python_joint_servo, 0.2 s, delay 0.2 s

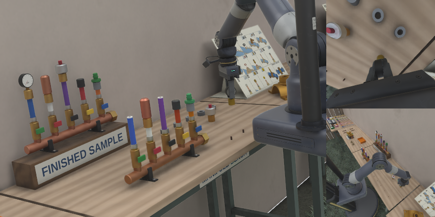R joints 15 53 75 0 52 -80, 562 -137 69, 0 0 -100, 90 -43 0, 15. Torso joints 507. Base. Camera -971 1297 562, 79 -57 -24, -60 -79 -13
arm.servo_j([0.268, 0.928, 1.310, 0.003, 0.901, -1.393])
arm.gripper.move(0.015)
torso.move(0.507)
base.move(0.000, 0.000, 0.000)

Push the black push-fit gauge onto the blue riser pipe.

arm.servo_j([0.135, 0.728, 1.482, -0.001, 0.928, -1.315])
arm.gripper.move(0.000)
